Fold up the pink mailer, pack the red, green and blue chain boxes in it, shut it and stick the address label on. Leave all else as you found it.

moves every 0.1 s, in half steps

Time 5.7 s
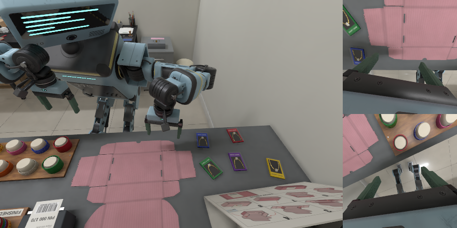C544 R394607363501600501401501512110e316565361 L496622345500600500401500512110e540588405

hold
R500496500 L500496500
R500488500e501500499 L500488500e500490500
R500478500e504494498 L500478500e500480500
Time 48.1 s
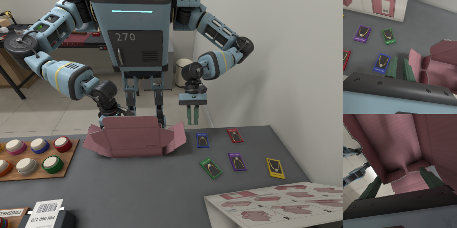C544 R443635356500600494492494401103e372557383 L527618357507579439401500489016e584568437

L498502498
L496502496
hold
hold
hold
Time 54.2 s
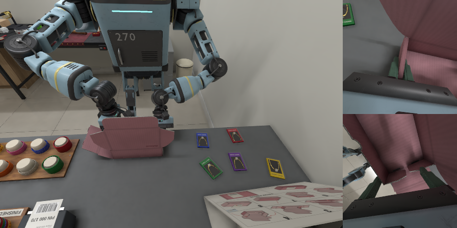C544 R443635356501600493492493401104e372558383 L494646348508577436401502490010e555588421

L506532497
L506534497
hold
hold
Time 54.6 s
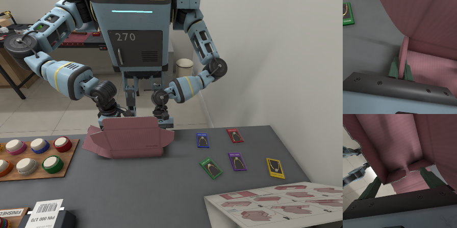C544 R443635356501600493492493401104e372558383 L494646348508577437401502490010e554588421

L509534495495498493510
L511536495495496491504
L511534495495494491500
R496510504508502501506 L513534495495494491500
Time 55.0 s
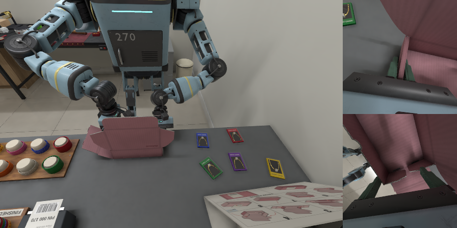C544 R443635356501600493492493401104e372558383 L494646348510578438401504489014e554588421

R496492504e500488496 L513534495493494491500
R496466502508504501460 L513532495493492491500
R496436496502508500460 L509532495492496495500
R493422493496518498460 L505530494492500499500
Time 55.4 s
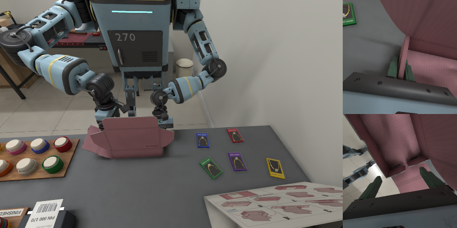C544 R442628356501600495490495401103e370553382 L494647348511578438401505489014e554588420

R479430486487542493460 L505524494
R464446480479564490460 L507516495492498497500
R452464477474572483460
R446480478472570477460e430496531 L507516495
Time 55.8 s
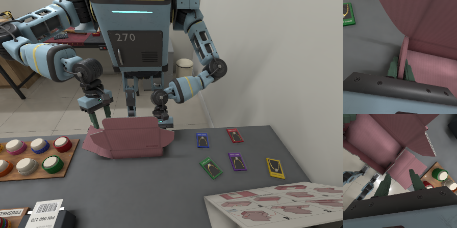C544 R434615352505597477445483418043e359549385 L494646348509577437401503490014e554588421

R440498479473568473466
R436508479473566469500
R434514479471564469500
R432514480471564469500
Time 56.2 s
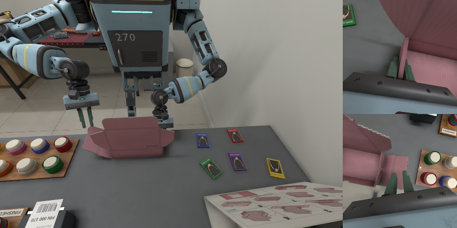C544 R419616348508588453410487459016e343553395 L494646348510577437401504489014e554588421

R432512480471564467500
R436512481473560469500
R459508487484538482500
R487504494495514493500
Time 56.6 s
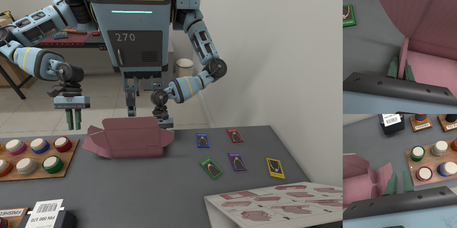C544 R408617345504579439400500493016e334558405 L494646348510577437401504489014e554588421

hold
hold
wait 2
R500506496
R501506494
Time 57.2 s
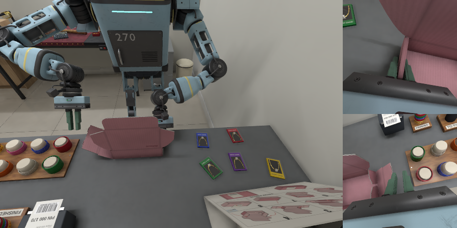C544 R408617345504579438400500494016e334559405 L494646348510577437401504489014e554588421

hold
hold
hold
R500530484500498500500e506504497
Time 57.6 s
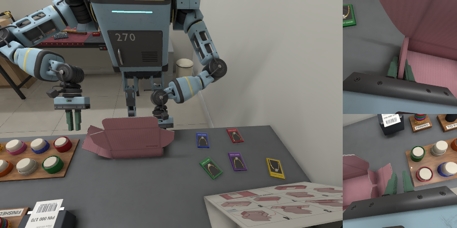C544 R408618344504579438400500493016e334559405 L494646348510577437401504489014e554588421

R497558470500496500500e513514493
R496572461500494500500e515522494
R502564466500494500500
R542520483
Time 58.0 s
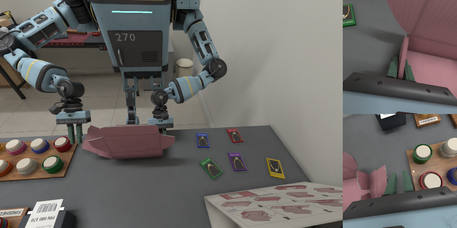C544 R408630338506579438401500490016e338563403 L494646348510577437401504489014e554588421

R585478499500498500503
R594462506e559502458
R587474514504498500504e556500462
R569474510e550500467
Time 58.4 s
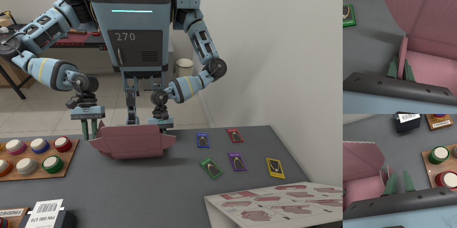C544 R427623339507579439401501490020e349563395 L494646348510577437401504489014e554588421

R558474506502500502504e543500473
R546480505e534500480
R536488502500500500510e528500485
R530502501
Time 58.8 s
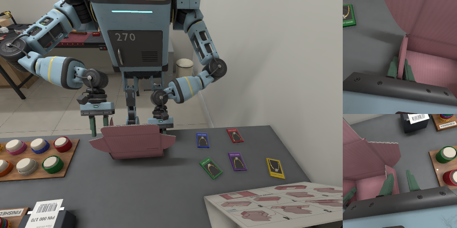C544 R436619340506579439401500490034e357564391 L494646348510577437401504489014e554588421

R526516501500500500512
R524524501
R524528501500500500514
R518534500
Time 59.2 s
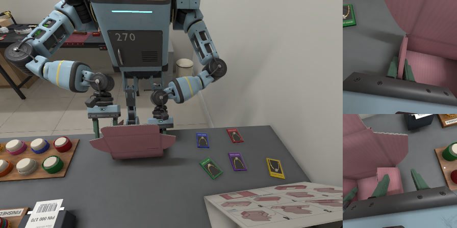C544 R441624340506579439401500490059e362567390 L494646348510577437401504489014e554588421

R516532500500498500511
R508532499
R508530499
R508528499
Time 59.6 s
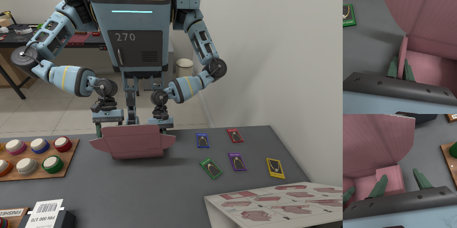C544 R443630341507578438401500490070e364570390 L494646348510577437401504489014e554588421

R508528499502500500493e512508499
R508530499e512508499
R506530499500500502489e512510501
R506532501
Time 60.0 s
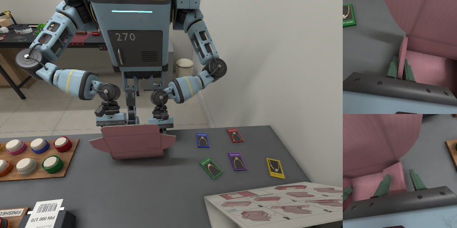C544 R445635341507578438401500489052e367572390 L494646348510577437401504489014e554588421

R502534500502500500494
R496546498
R490556497502500502488
R490542497
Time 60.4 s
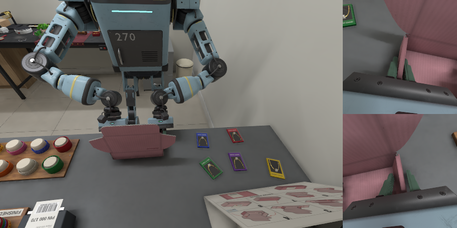C544 R444644341507579439401500489034e368577392 L494646348510577437401504489014e554588421

R492518497500500502488
R494504495500500500500
R489502495500502502489
R489500495493504505500
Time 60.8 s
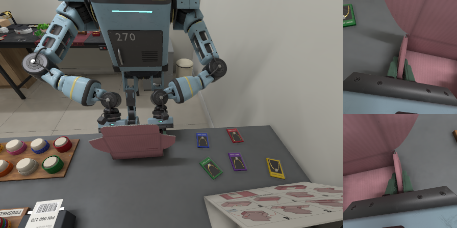C544 R444645341507578438401500490013e368577393 L494646348510577437401504489014e554588421

R492498495489506507493
R494498495491506505487
hold
hold
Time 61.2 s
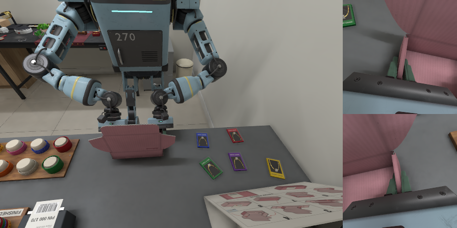C544 R443644341505577436400499491009e368578393 L494646348509577437401504489014e554588421

hold
R497502494
Re509498495
hold
hold
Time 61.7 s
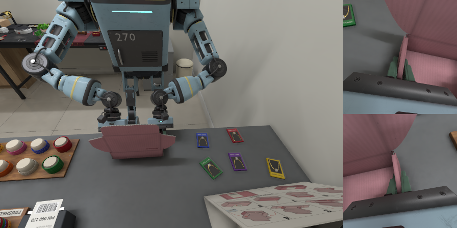C544 R443644341506577436400499491009e368577393 L494646348510577437401504489014e554588421

R496518496495504506507
R494530495
R494532495
R494534495497504506507
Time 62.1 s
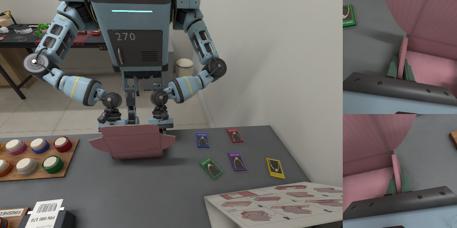C544 R443645341505576435400499491010e368578393 L494646348510577437401504489014e554588421

hold
R494534495
hold
R494534495
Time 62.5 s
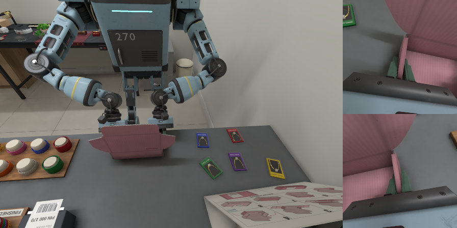C544 R443645341505576435400499491010e368578393 L494646348510577437401504489014e554588421

hold
hold
hold
hold
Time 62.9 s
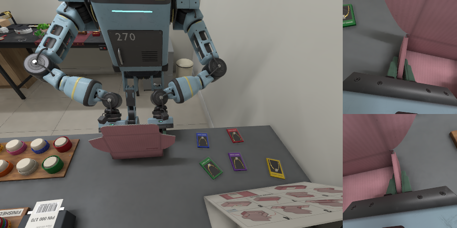C544 R443645341505576436400499491010e368578393 L494646348510577437401504489014e554588421

hold
hold
hold
R494534495495504506510 L506528499
R492536495495506508503 L508536499
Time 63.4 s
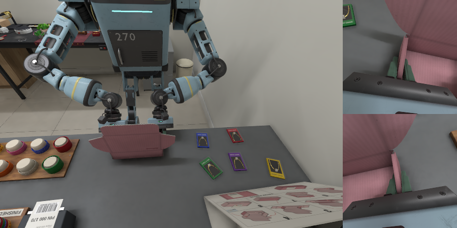C544 R443645341505576436400499491014e369578393 L494646348510577437401503489014e554588421

R490536495495508510500 L510536499497496494500
R490536495495508508500 L512536499497494492500
R490536495495508510500 L512534499495494491500
R490534495 L512534499495494491500
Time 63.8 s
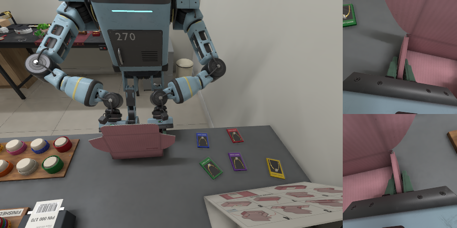C544 R442646341501577436400496493015e370578393 L494646348511577437401505488015e553588421

R494532495494506503500 L510532499494496495500
R498524496496502500515 L506522499494500499515
R500490504500498496500e486490498 L504490504500504504500e520490504
R501450512505494494500e471468493 L502452514503506506500e532474500
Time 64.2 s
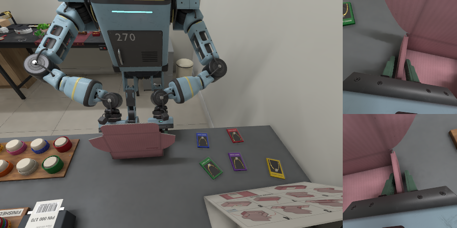C544 R442645342504579439400498491030e368578392 L494646349508579439401503490030e555588421

R499416524513492495500e467452488 L506420523509502507500e535462494
R496414536520490500514e469446489 L512418538520500504540e529458491
R491428527522476498500e458444495 L538444536526500501540e540458502
R487438513519460494500 L567464528526504499529
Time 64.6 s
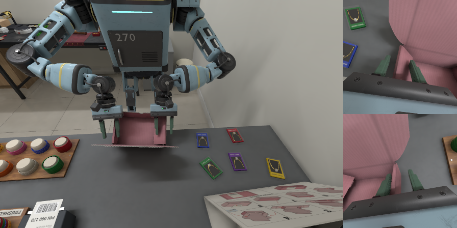C544 R442627347512585449402502480044e360567390 L498630355504586449400500491059e563579420

R482446500515446490500 L594484522526506501500
R481450494511438487500 L608494520524508501500
R481452492510440485500e441444520 L609498516522508500500
R481456492508444485500e456448515 L601498513520508500500
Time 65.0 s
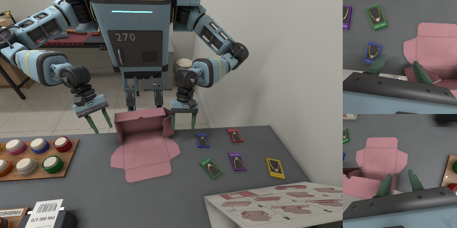C544 R437615346537587467419513443044e346555394 L519627359502594465400501497074e577571428

R481460490506444485500 L599500513520508500500
R483462488504444484500 L599498513520508500500
R488462483498444484500 L583498513516506500500e529468527
R492466477492444481500 L547500507510504501500
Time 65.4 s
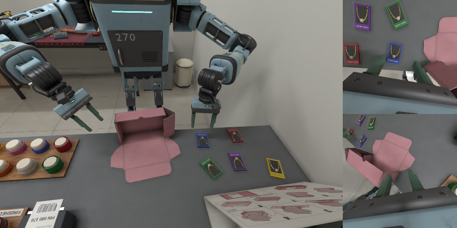C544 R434606343556582488451521416044e341550396 L540626362500597478400500503074e585564435

R499474472485444476500 L514504502
R506482464479446472500
R513486457473448469500
R517488454469450466500
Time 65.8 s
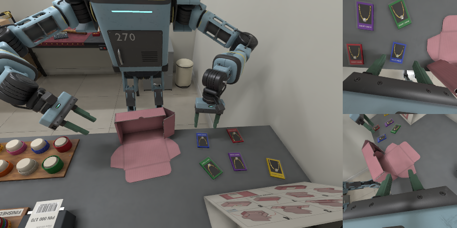C544 R434601335574568503491513401044e346557395 L541626362499598479400500503074e586563436

R517492460471460469500
R508498479484478482500
R503502494
hold
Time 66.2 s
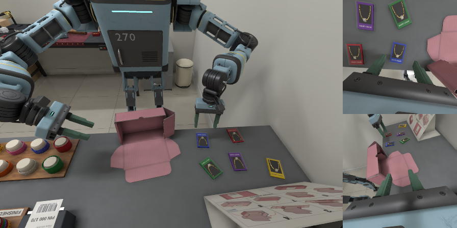C544 R437599330582557509511500401044e353562392 L541626362499598479400500503074e586563436

hold
hold
hold
R498502502 L500502502
L502502504
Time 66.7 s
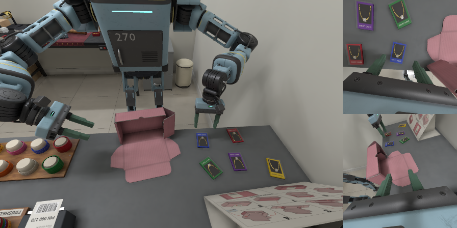C544 R437599330582557509511500401044e353562392 L541626362499598479400500503074e586563436

L502502502
hold
hold
R523508531493498525540
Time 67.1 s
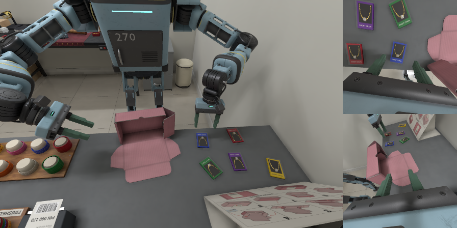C544 R437600330580559509511500401045e353562392 L542626362499598479400500503074e586563436

R545514563489494549540
R556510579486494557540e509436477
R552512578488494557527e530434469
R550512576487494559500
